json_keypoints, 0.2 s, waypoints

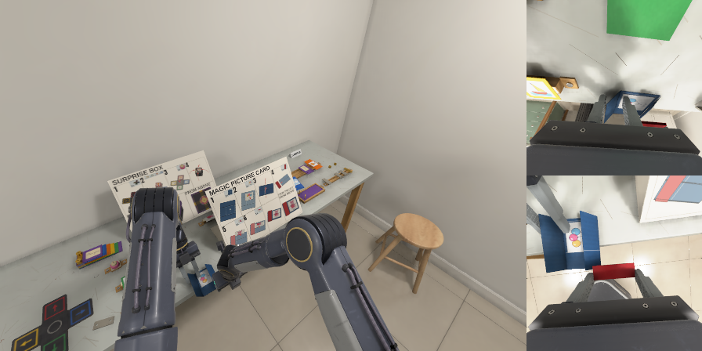R 420 214 30, 18 19 -97, 72 -70 0, 74. L 417 359 17, -35 -39 -85, 74 -67 0, 30. Base. Camera 59 18 818, 78 15 -61, 19 -98 0
{"right": {"points": [398.9, 191.8, 145.9, 386.3, 246.9, 30.0, 454.1, 181.3, 29.9]}, "left": {"points": [459.5, 406.3, 118.6, 435.7, 342.5, 16.7, 398.4, 375.9, 16.8]}, "base": [0.0, 0.0, 0.000]}

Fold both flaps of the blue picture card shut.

{"right": {"points": [396.4, 195.4, 140.0, 384.9, 249.0, 24.1, 450.0, 186.2, 23.8]}, "left": {"points": [459.4, 405.6, 117.5, 435.0, 342.0, 15.6, 398.1, 375.9, 15.5]}, "base": [0.3, -0.1, 0.000]}
